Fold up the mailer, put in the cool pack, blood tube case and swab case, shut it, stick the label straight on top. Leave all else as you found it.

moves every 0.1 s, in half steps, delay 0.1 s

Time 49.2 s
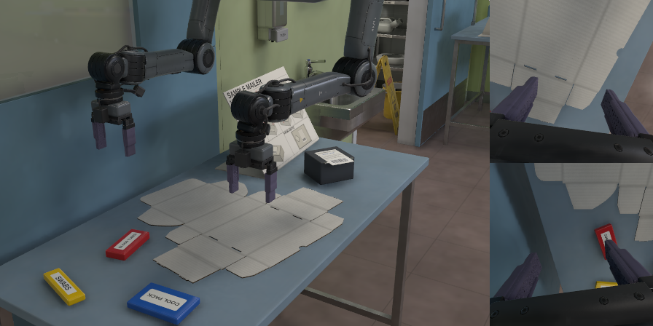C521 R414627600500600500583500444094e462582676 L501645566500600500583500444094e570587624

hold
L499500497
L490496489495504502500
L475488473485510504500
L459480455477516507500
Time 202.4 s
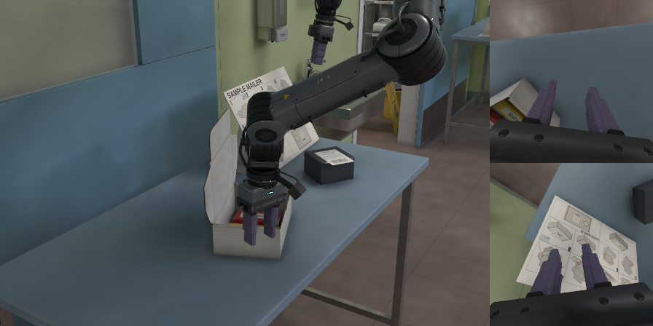C521 R559604747482598497519500402032e633528713 L505650522495600501422497437044e569545494

L452500542500508500500 B491509521
L454500538500508500500 B492509520
L455500534500508500500 B492508520
L457500535500508500500 B492507519
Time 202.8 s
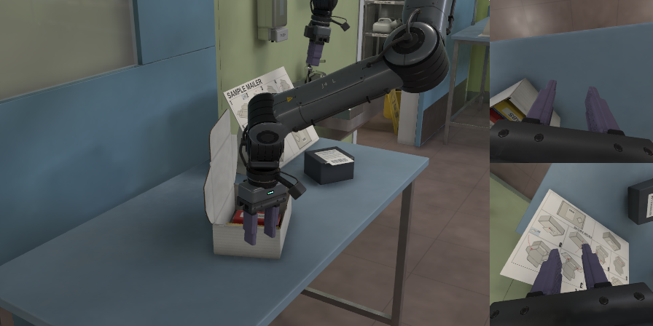C521 R556604742482598496525500403032e632528713 L505650522495600501422497437044e572549497

L463500532500506500500 B493507517
L464500530499506502500 B494507515
L467500524499506502500 B495506514
L472500522500504500500 B495505513
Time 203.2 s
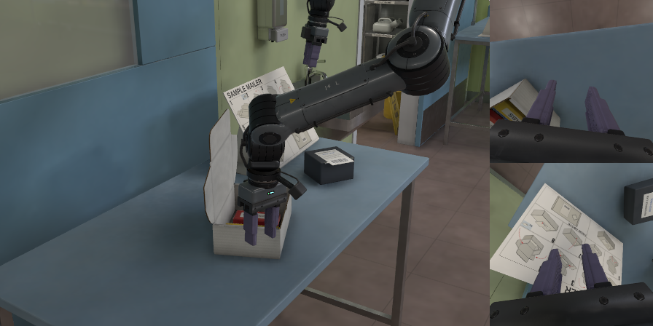C521 R553604738482598495530500405032e630528712 L505650522495600501422496437044e574551499

L476500520500504500500 B495505511
L479498517500504500500 B496504509
L483500512 B497503507
L486500511500502500500 B498502506
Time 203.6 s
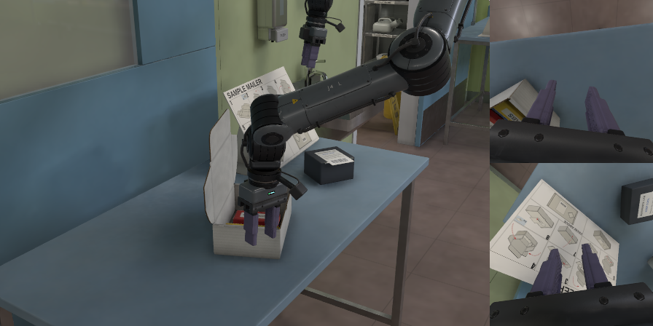C521 R551604735483598494534500406032e630528712 L505650522494600501422496437044e575551501

L492500507 B499502504
hold
hold
hold
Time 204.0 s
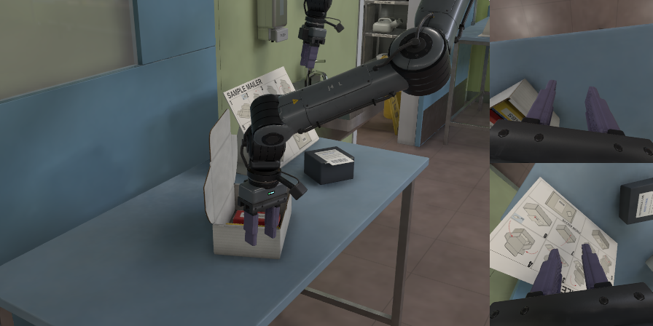C521 R551604734483598494535500406032e629528712 L505650522494600501422496437044e575552502

R479504464500490500512 L495482506500510500500
R457510425501480498500e479510521 L489464510501520498500
R447512409503476499500e471506533 L482456511501522498500
R450510413501476498500 L486458516503522499500
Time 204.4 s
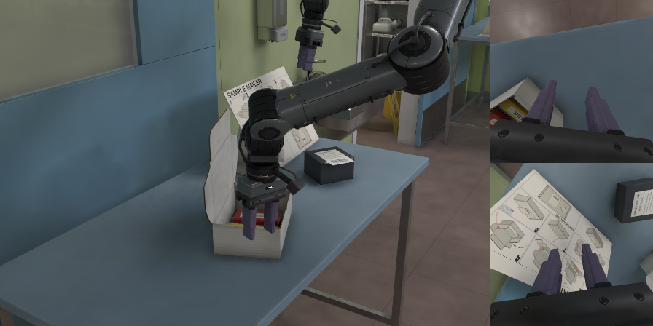C521 R546605726484598493542500409032e627529714 L504646523495600502418497443044e574550501

R452510414500476500500e449510545 L489460515503522499500
R450510413500474500500e440506554 L486458511502522496500
R452512414501474498500e425514558 L484458515502524496500
R450512413501476498500e404512566 L486458516503524499500
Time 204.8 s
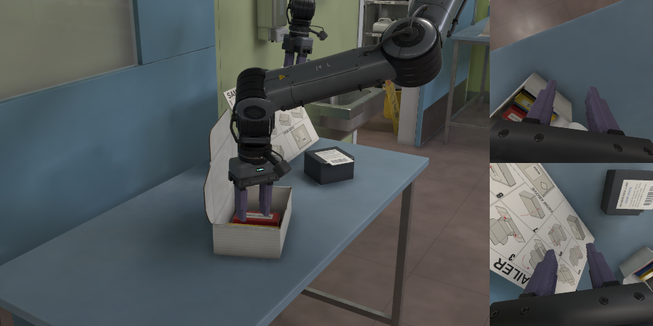C521 R535607706486599491558501419044e616531724 L501637526497600504409499458044e570547500

R451510411500476500500e381500571 L488458512503522499500e477476494
R453510412500476500500e362496564 L486458511501522498500e470466493
R453510412501476498500e341496552 L483460514501522498500e467462496
R452510414501476498500e327494535 L482462516503522499500e464464497
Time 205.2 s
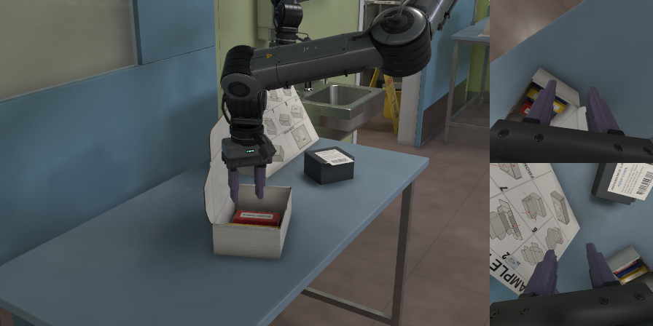C521 R524610687488599490572501431044e591532739 L498627529498600505403500475044e564541499

R456508424498478499500e338488518 L482470516503520499500e469468501
R464508435499482497500e365494497 L482476516503518499500e469472505
R466508440501484498500e403526473 L479482517503516499500e469474510
R462508434500482500500 L475484517503516499500e467474514
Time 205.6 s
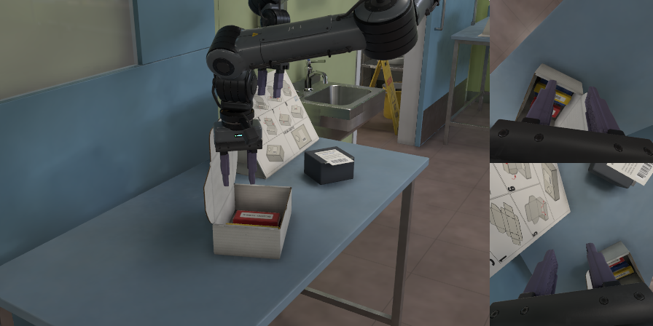C521 R515612670491599489583501444044e556531742 L494620533500600507401501490044e558534499

R464510430499480497500 L474488519503516499500e466476517
R461508427499480497500e428554436 L470492521502514501500e467476520
R458508423501480498500e409524440 L468496522502514501500e467476524
R456508423502478501500e401506439 L465498523504514502500e466480531
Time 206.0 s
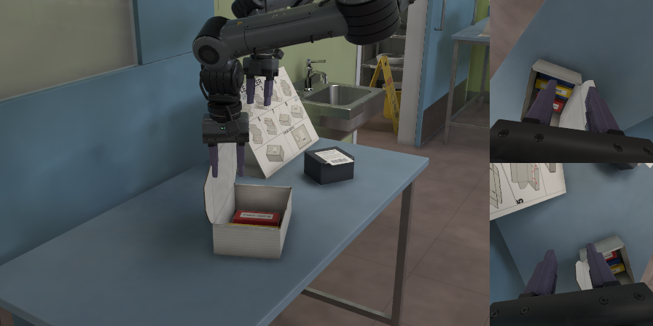C521 R507614655494599488590500456044e540544730 L488618537501600509400501502044e550529503

R452510418500476500500e403500433 L462498524504514502500
R452510414501476498500e411502426 L462500524504514502500
R452508414501476498500e421504417 L462500524504516502500
R462520430501480498500e440498435 L470510521502512501500
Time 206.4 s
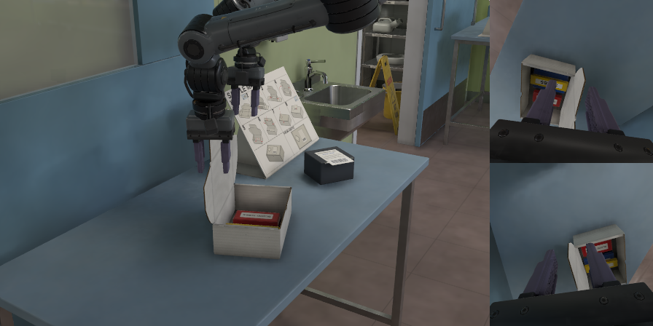C521 R497617637496599488596500473044e519545715 L480618542502599511401500513044e543525511

R480542462e465490466 L486536516500506500500
R494544489e486490491 L499546511
R501524498e497496503 L505528504
R501506498 L498506499
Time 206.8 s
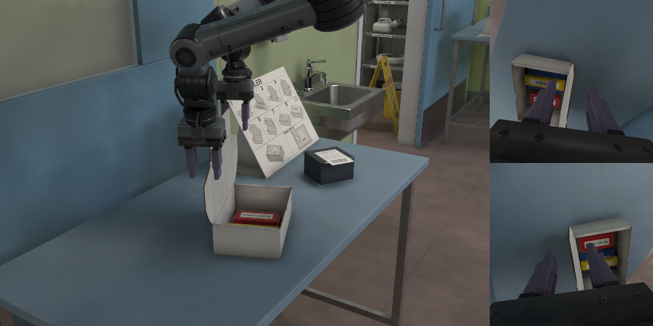C521 R491624628499599489598499481044e510544705 L476624546503599512402500519044e539527519

hold
hold
hold
R499526497499500502460 L501526503500500500460
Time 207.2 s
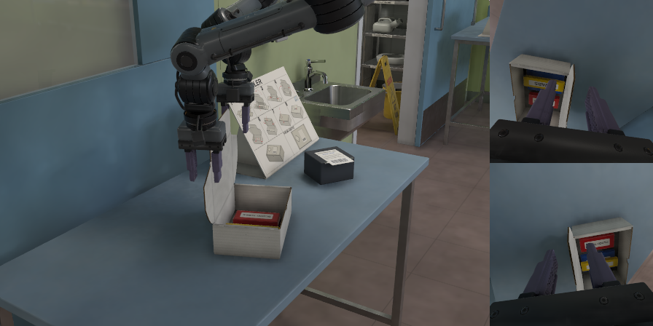C521 R491625627498599488598500481044e510544705 L476624546502599512402500519044e539527520

R498550495499500502460 L501550507500500500460
R502544496500500500460 L503544508500500500460
R501522498 L498520504
L498508499500500500468
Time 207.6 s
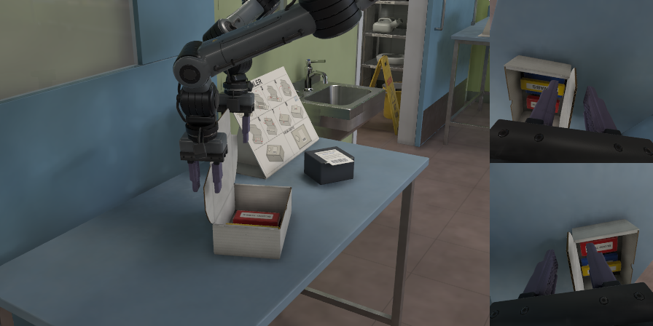C521 R491632627498599488598500481044e512546704 L476632547502599512402500519032e538530525

R500502500500500500467
R500500500
hold
hold
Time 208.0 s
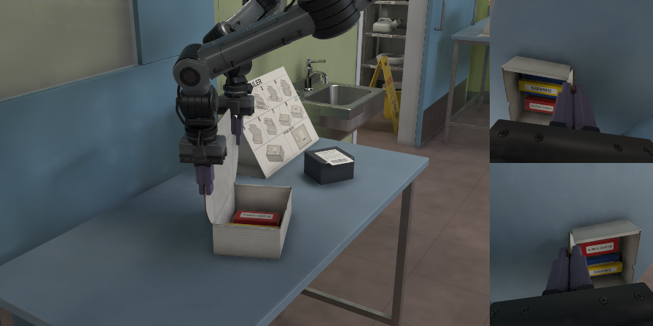C521 R491633626498599488598500481006e512547704 L476633547502599512402500519006e538531526

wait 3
R508500497500520500500 L509500500500480500500
R516500494500540500500 L518500499500460500500
R525500489500554500500 L526502501500446500500
R526500486500564500500 L529502504502436501500
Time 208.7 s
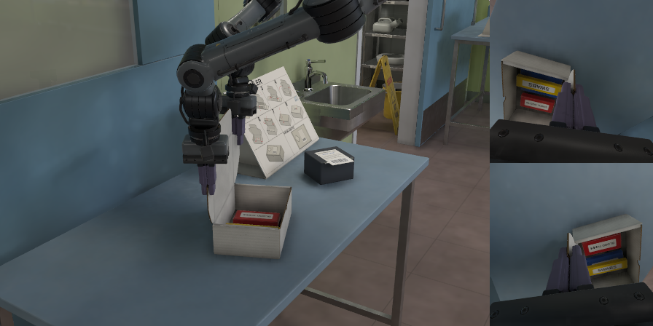C521 R493633626496599489594500467006e513548704 L478633546500599512400500504005e541532521

R527500479499570502500 L533506509502430501500
R527502475500574504500 L534506513503426503500
R527504471499574506500 L534508518505426504500
R526506468498572508500 L535508520506426507500
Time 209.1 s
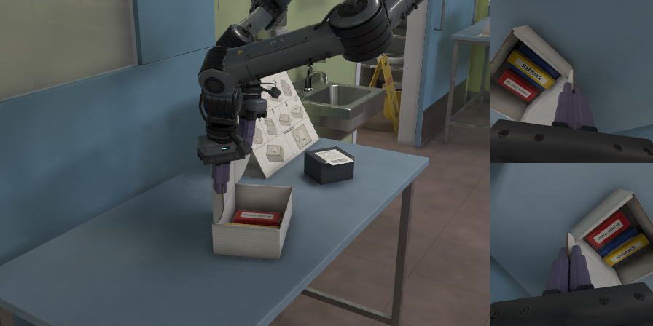C521 R498633623489599493565502424006e518554701 L484632548492599511411498454002e552539510

R522506466497572512500 L531510523507428508500e555536481
R521508464498574514500 L530512525508428510500e554536488
R517510464496572518500 L527514528512430512500e557538491
R517512464493568521500e571546456 L527516528514432513500
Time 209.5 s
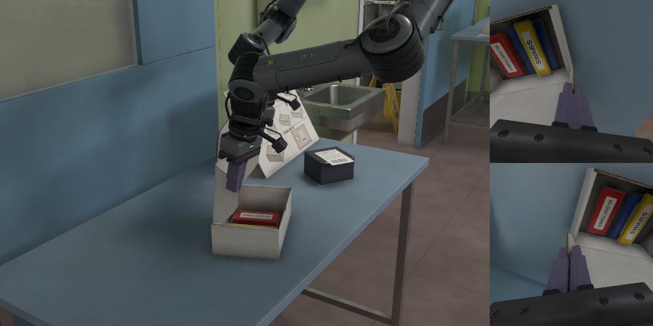C521 R503634616479598500515503401006e525563690 L491634552479598508449496414002e565548505

R517514468494560523500e550530481 L526518525517440516500
R519516473495550526500e500500496 L525520523517452521500
R519520478496534531500e449478496 L524524515517466525500
R520522485499520535500e430470479 L524528509515480529500
